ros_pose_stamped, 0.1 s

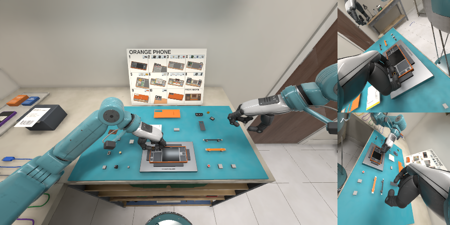R 400 -246 151, 0 0 -100, 42 91 0, 13, tips 17 27 106, 17 67 108, 6 43 74. L 386 59 33, -9 -1 -100, -9 100 0, 2, tips 18 -33 107, 19 -58 109, 7 -43 67. Base. Head 0 46. Camera 167 0 467, 70 0 -72, 0 -100 0
right_pose: {position: {x: 0.4003, y: -0.2464, z: 0.1512}, orientation: {x: 0.217, y: 0.976, z: -0.001, w: 0.001}}
right_gripper: {position: 0.0133}
right_thumb: {thumb_x: 0.0171, thumb_y: 0.0269, thumb_z: 0.1064}
right_index: {index_x: 0.0174, index_y: 0.0669, index_z: 0.1076}
right_middle: {middle_x: 0.0061, middle_y: 0.0435, middle_z: 0.0741}
left_pose: {position: {x: 0.3858, y: 0.0592, z: 0.0329}, orientation: {x: 0.045, y: -0.998, z: 0.003, w: 0.044}}
left_gripper: {position: 0.0024}
left_thumb: {thumb_x: 0.0178, thumb_y: -0.0332, thumb_z: 0.1066}
left_index: {index_x: 0.0186, index_y: -0.0577, index_z: 0.1086}
left_middle: {middle_x: 0.0066, middle_y: -0.0435, middle_z: 0.0667}
base: {forward: 0.0000, left: 0.0000, turn_left: 0.000}
head: {pan: 0.000, tilt: 0.800}

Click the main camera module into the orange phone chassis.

right_pose: {position: {x: 0.4003, y: -0.2463, z: 0.1512}, orientation: {x: 0.216, y: 0.976, z: -0.001, w: 0.001}}
right_gripper: {position: 0.0135}
right_thumb: {thumb_x: 0.0168, thumb_y: 0.0267, thumb_z: 0.1064}
right_index: {index_x: 0.0167, index_y: 0.0670, index_z: 0.1078}
right_middle: {middle_x: 0.0061, middle_y: 0.0435, middle_z: 0.0739}
left_pose: {position: {x: 0.3858, y: 0.0593, z: 0.0313}, orientation: {x: 0.045, y: -0.998, z: 0.003, w: 0.044}}
left_gripper: {position: 0.0003}
left_thumb: {thumb_x: 0.0177, thumb_y: -0.0354, thumb_z: 0.1051}
left_index: {index_x: 0.0185, index_y: -0.0537, index_z: 0.1070}
left_middle: {middle_x: 0.0066, middle_y: -0.0435, middle_z: 0.0666}
